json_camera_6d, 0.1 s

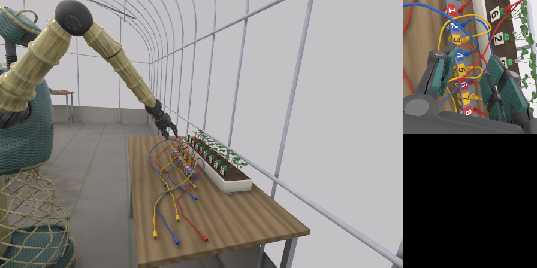R -180 -1 1257, 30 62 73, 95 -27 -16, 45. Base. Camera 498, 10 -97 -23
{"arm": {"position": [-0.180, -0.001, 1.257], "rotation": [-0.098, -0.739, 0.666, 0.948, -0.273, -0.164], "gripper": 0.045}, "base": [0.000, 0.000, 0.000]}

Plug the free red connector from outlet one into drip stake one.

{"arm": {"position": [-0.180, 0.013, 1.227], "rotation": [-0.175, -0.660, 0.731, 0.962, -0.272, -0.015], "gripper": 0.045}, "base": [0.000, 0.000, 0.000]}
